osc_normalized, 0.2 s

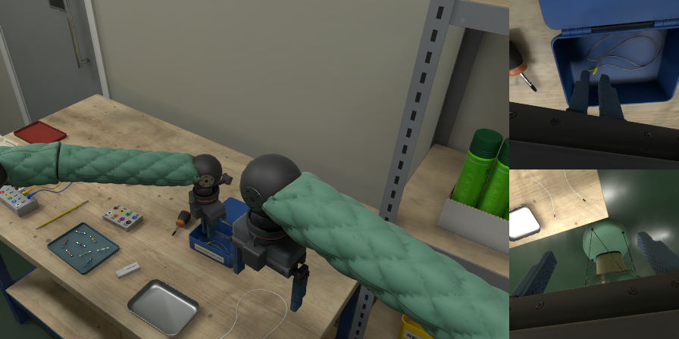R 543 16 345, 0 0 -100, 0 -100 0, 110. L 778 394 55, 0 0 -100, -20 -98 0, 14. Camera 144 -273 940, 63 50 -59, 63 -77 2

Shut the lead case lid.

[0.000, 0.000, 0.000, 0.000, 0.000, 0.000, -1.00, 0.031, -0.058, 0.231, -0.010, 0.000, -0.175, 0.75]
